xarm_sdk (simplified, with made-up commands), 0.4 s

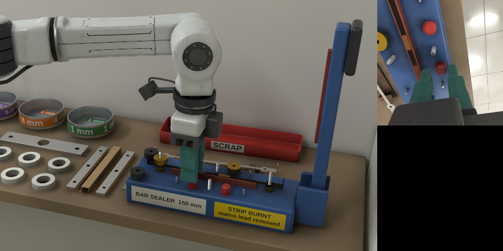R 729 -352 85, 0 0 -100, -98 22 0, 23. Camera -92 -416 618, 88 8 -48, 10 -99 3
arm.set_servo_cartesian([728.6, -352.3, 84.5, -179.8, -0.1, -102.5])
arm.set_gripper_position(207)

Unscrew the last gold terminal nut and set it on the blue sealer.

arm.set_servo_cartesian([754.3, -313.1, 114.6, -179.8, -0.1, -134.9])
arm.set_gripper_position(297)
